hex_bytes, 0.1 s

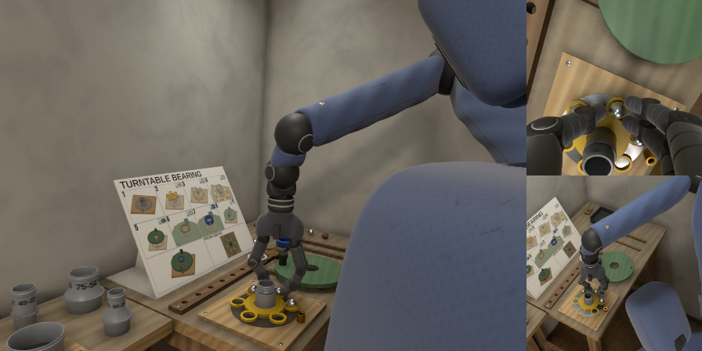R 48 370 778, 0 100 0, 98 0 -21, 22, tips 0 -22 177, 15 22 178, -15 22 178. Base. Camera 417, 1 15 99, 100 -4 0

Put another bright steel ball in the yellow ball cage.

8C57A478E8028007D3CC9800800800800800800800800800800800800
